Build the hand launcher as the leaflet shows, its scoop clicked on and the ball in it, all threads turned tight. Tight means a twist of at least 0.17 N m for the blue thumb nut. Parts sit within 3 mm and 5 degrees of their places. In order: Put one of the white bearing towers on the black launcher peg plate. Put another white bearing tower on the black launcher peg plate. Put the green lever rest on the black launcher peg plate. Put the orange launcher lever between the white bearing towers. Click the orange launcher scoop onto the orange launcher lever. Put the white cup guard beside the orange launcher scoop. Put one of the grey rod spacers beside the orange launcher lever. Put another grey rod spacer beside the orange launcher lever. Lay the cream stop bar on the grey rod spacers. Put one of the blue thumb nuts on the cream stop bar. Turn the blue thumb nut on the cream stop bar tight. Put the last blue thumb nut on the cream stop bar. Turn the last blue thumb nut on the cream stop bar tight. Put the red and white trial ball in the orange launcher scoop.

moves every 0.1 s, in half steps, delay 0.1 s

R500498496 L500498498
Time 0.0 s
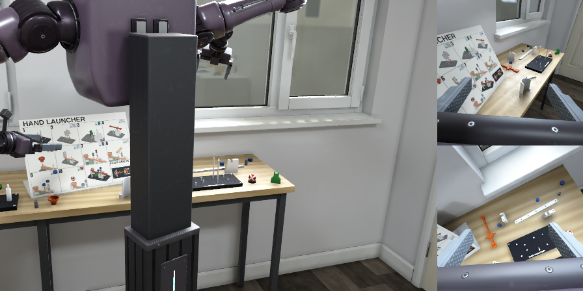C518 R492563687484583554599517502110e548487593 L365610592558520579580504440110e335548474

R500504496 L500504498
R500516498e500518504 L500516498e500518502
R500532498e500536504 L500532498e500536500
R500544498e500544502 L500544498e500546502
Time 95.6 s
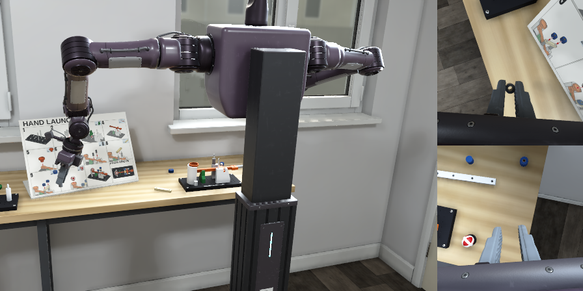C518 R561635714477593529580500560023e640540666 L366654613467594498510505599013e401536561

L595470538496540488500
L595470538495542490500
L595470538497542490500
L594472540499542491500
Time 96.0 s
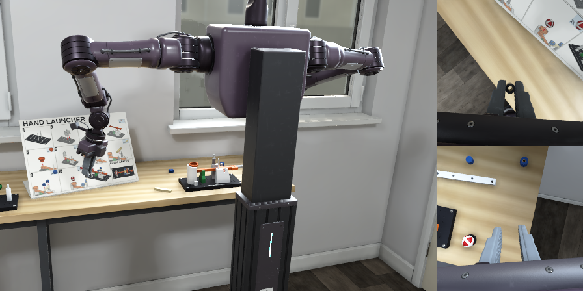C518 R561635714477593529580500560023e640540666 L387647623475597504541507591013e402535559

L596472540499542491500
L596474541501540492500
L594476540503540492500
L597478539503542492500
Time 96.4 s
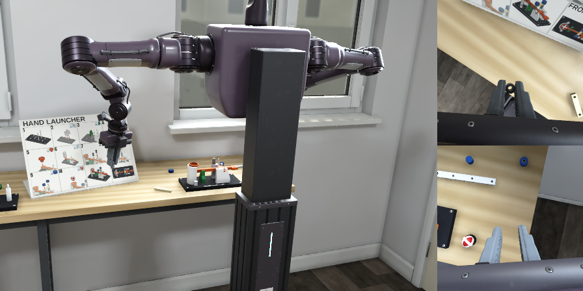C518 R561635714477593529580500560023e640540666 L408641632484598510568504573013e401535563

L597482539503542492500
L597486539504540495500
L598490541506538496500e489508573
L598494541506540496500
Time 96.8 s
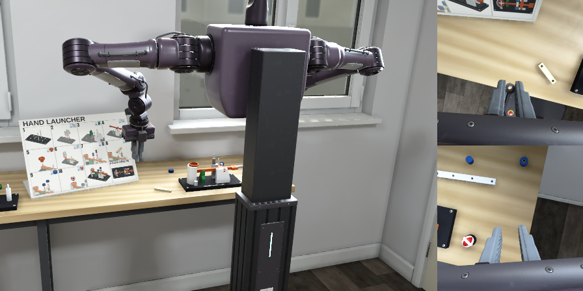C518 R561635714477593529580500560023e640540666 L427637640492598516586499551013e398538572

L598494541508540496500
L599500537508538496500
L599502539508538496500
L599504539509538499500
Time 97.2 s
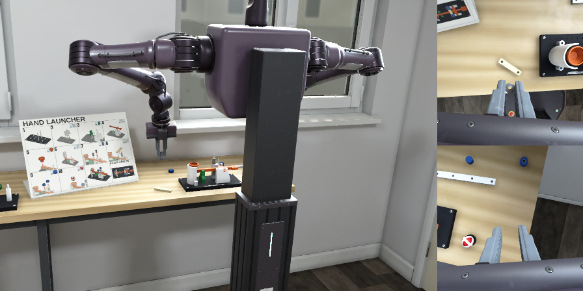C518 R561635714477593529580500560023e640540666 L451636651501597522598495519013e397541591

L599504539511536500500
L597504539511536500500e533520592
L597504539511538500500e535518587
L597502539513538500500e543520581
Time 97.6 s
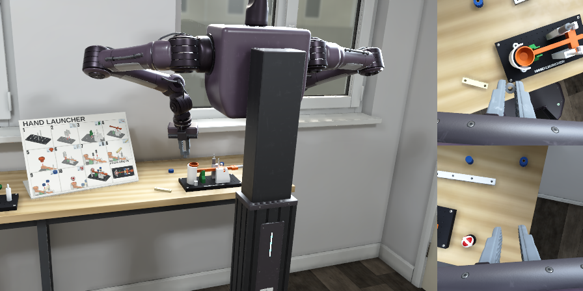C518 R561635714477593529580500560023e640540666 L471637660508596527600494493013e402546612

L597502537513536500500e549522577
L592502535513534500500e550518569
L582502531513530500500e545512558
L560502523510522501500e538512541
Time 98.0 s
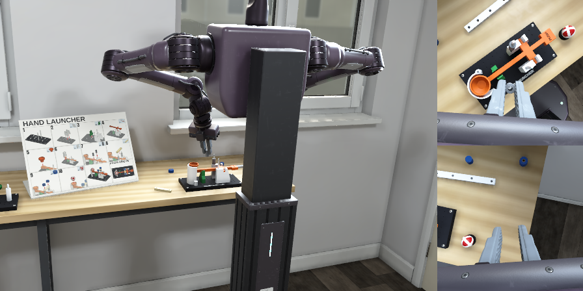C518 R562635714477593529580500560023e640540666 L495638670516593533592497462013e413550630

L537500515506514500500e524508523
L518498504503508499500
L503498499
R499498497
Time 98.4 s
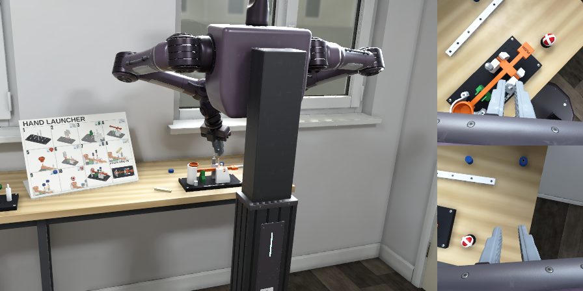C518 R562635714477593529580500560023e640540666 L504639674520592535587500450013e419552636

hold
hold
hold
hold
L497498497
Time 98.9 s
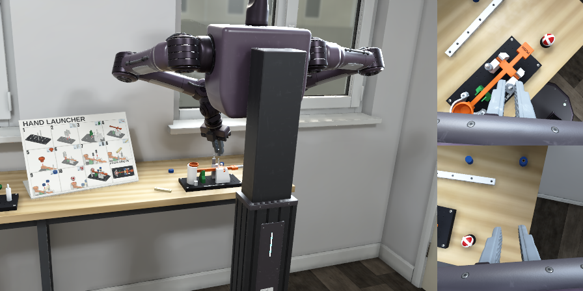C518 R562635714477593529580501560023e640540665 L504639674520591535587500450013e419552636

hold
hold
hold
L498508495502500501500
L498518495
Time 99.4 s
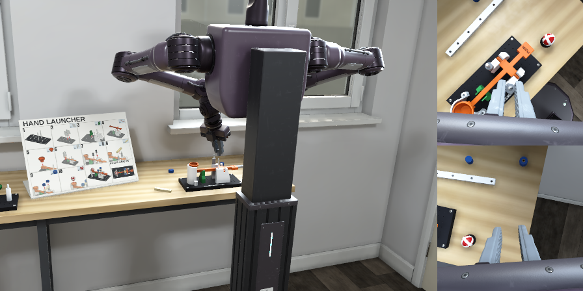C518 R562635714477593529580500560023e640540665 L504639674520591535587500450013e419552636

L497516497
L499510497
L499510497
L499508497
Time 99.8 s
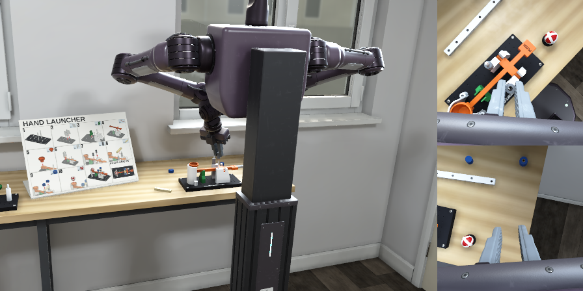C518 R562635714477593529580500560023e640540665 L504642674520591536587501450013e419554635

L499504497
hold
hold
L499512497
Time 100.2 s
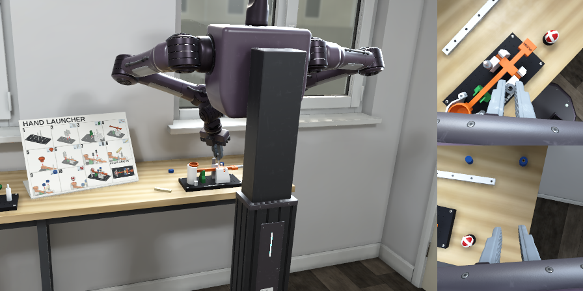C518 R562635714477593529580500560023e640540665 L504643674520591536587501450013e419554635

L499528497
L499536497
L499538497
L499528497
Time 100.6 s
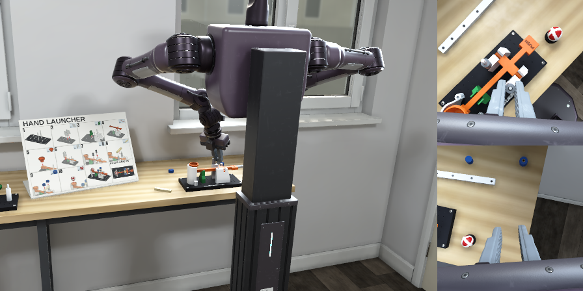C518 R562635714477593529580500560023e640540665 L504648674520591536587501450013e420557635

L499516497
L499508497
hold
hold
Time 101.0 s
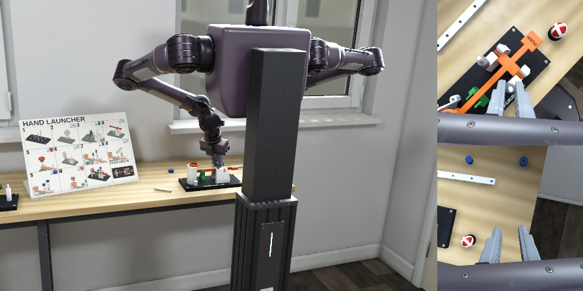C518 R562635714477593529580500560023e640540665 L504653674520591536587501450013e420559634

L499498497
hold
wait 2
L499500497500500500510
hold
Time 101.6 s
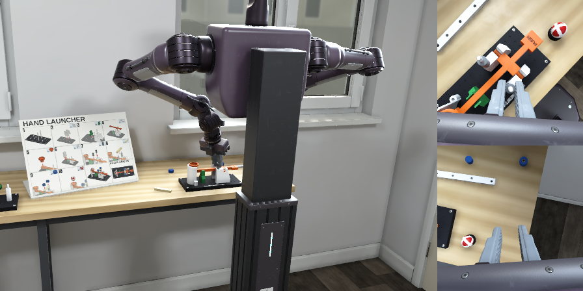C518 R562635714477593529580501560023e640540665 L504653674520591536587501450013e420559635

hold
hold
hold
L501498498
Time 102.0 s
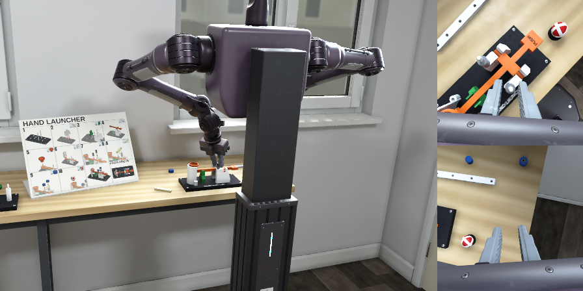C518 R562635714477593529580500560023e640540665 L504653674520591535587501450023e420559635

R492496493500498500511 L501490498
R476494483500496500500 L499472497
R452494472501492498500 L495452496
R430492458501486498500 L491430495501498498500
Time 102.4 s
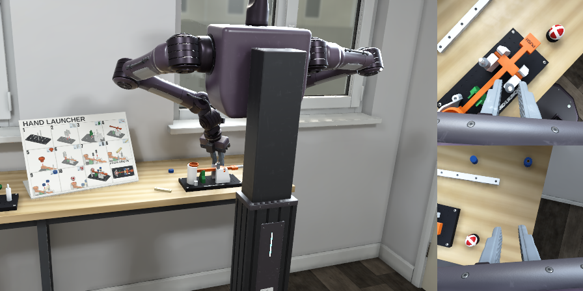C518 R558635712477593529578500562027e640540666 L504649674520591536587501450023e420558635

R414490450500484500500 L476426491500494500500
R409492446500484500500 L452446481497490501500
R409494446498484499500 L432470471496486501500
R409496446498482499500e427520561 L413488465496482501500
